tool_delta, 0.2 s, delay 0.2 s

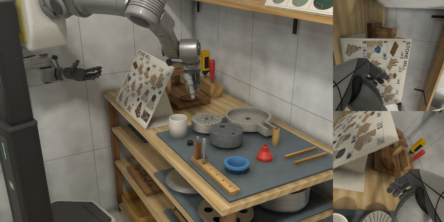R 88 546 1543, 9 99 -6, 8 5 100, 93, tips 10 -4 134, 25 106 136, 6 106 135, -12 106 132. L -390 485 1817, 70 -49 -52, -71 -53 -46, 104, tips 9 10 133, 25 -112 135, 6 -113 135, -11 -113 131. Base. Camera 1520, -1 37 93, 100 3 0

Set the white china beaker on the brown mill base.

R554444535495510500499t500500500m500500500r500500500 L500500500500500500500t500500500i500500500m500500500 B500500500
